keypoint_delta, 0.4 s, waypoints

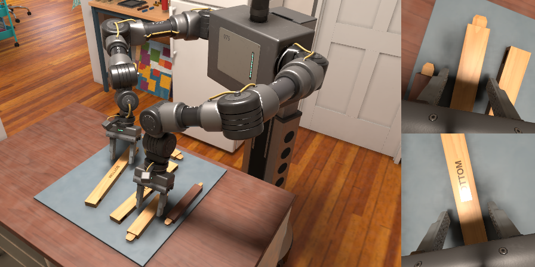R -256 787 938, -11 93 -34, -95 0 31, 62. L -133 787 712, -16 93 -32, -90 0 44, 62. Base. Camera 1690, 1 58 81, 100 -2 0

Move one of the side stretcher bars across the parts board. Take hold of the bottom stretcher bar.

R497518493 L497516494500501499500501499 B500500500
